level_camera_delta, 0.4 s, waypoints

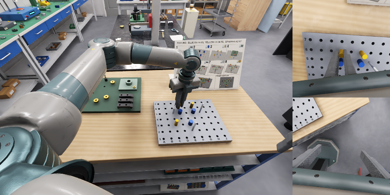R 428 353 126, 0 100 0, 86 0 -51, 128. L 172 526 471, 0 100 0, 97 0 26, 14. Base. Head 31 45. Camera 577, 0 71 71, 100 0 0

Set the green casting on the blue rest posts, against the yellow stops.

R499500501 L500501500500500500542 B500500500 E499500
